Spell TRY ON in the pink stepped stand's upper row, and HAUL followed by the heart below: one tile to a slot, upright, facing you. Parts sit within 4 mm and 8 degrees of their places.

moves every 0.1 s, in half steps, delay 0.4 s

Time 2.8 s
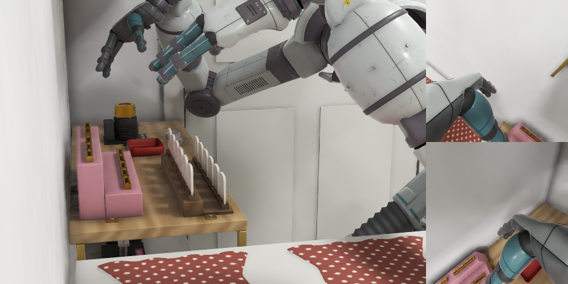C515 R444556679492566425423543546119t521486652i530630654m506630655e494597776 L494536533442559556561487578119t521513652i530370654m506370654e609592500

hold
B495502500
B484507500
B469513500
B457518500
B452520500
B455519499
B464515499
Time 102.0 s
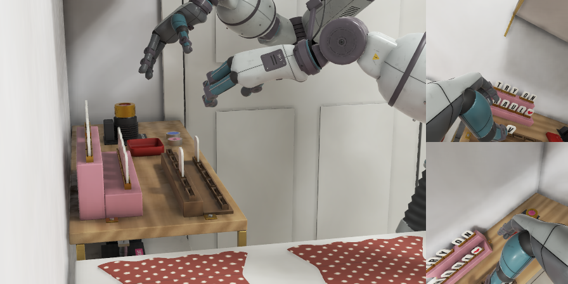C515 R473556672492565425423544546119t521486652i530630654m506630655e566556781 L510557579457556571586501551060t521482653i530402655m506402654e661570525

hold
hold
hold
hold
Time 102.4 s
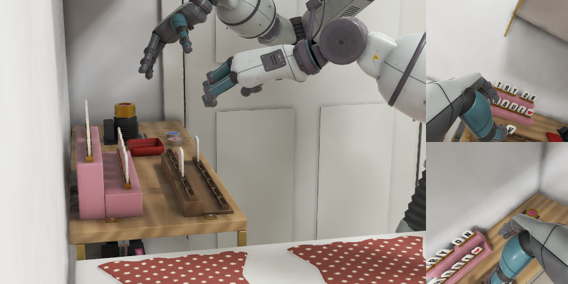C515 R473556672492565425423543546119t521486652i530630654m506630655e566556781 L510557579457556571586501551060t521482653i530402655m506402654e661570525

hold
hold
hold
hold
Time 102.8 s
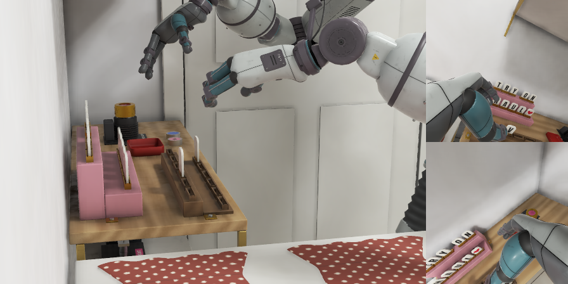C515 R473556672492565425423543546119t521486652i530630654m506630655e566556781 L510557579457556571586501551060t521482653i530402655m506402654e661570525

done
